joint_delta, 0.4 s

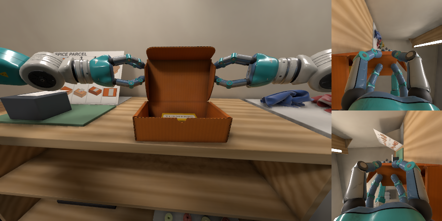R joints 78 70 -88 108 -124 -24 76, 531 -116 159, 40 92 -2, -68 28 -68, 34, tips 0 -24 123, 24 0 123, 0 23 123, -23 0 123. L joints 59 69 -64 114 -129 -10 73, 518 115 158, 47 -88 -1, 64 33 69, 33, tips 0 24 123, 23 0 123, 0 -23 123, -23 0 123. Torso joints 330. Base. Camera 171 8 161, 94 8 -33, 9 -100 0

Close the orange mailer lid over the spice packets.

R596437373361349306682503t500499500i501500499m500502501r498500501 L711485237370385257678503t500500500i501500500m500497501r498500501 B500500500
